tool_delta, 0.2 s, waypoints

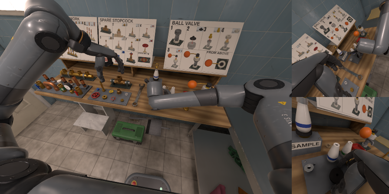R 104 493 450, -13 96 25, 91 1 42, 34, tips 17 12 124, 27 81 125, 6 44 75, -13 40 67. L -144 234 356, 0 100 -1, -66 0 -75, 75, tips 17 -1 123, 28 -92 125, 6 -92 125, -13 -40 67. Camera 516, 0 73 69, 100 0 0

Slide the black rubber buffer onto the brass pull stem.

R499500503502499500494t500504500i500495501m500500500r500500500 L499499501500500500501t500499500i500499500m500500500r500500500
